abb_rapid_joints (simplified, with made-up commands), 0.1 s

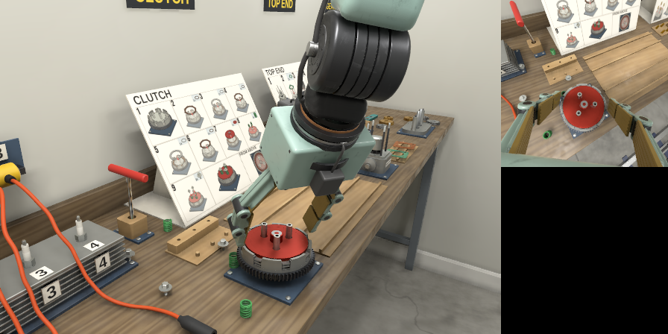R joints 6 40 128 -132 19 -19, 760 -152 911, 40 -28 -87, -58 -82 0, 123. Torso joints 156. Camera 481 374 1250, 50 -79 -36, -84 -54 2
MoveAbsJ [5.5,39.7,127.5,-132.5,19.1,-19.2], v10, fine, tool0;
g_MoveTo 122.6;
Set_torso [156.1];

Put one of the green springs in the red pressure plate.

MoveAbsJ [4.7,37.0,127.5,-125.3,17.2,-26.5], v300, fine, tool0;
g_MoveTo 82.6;
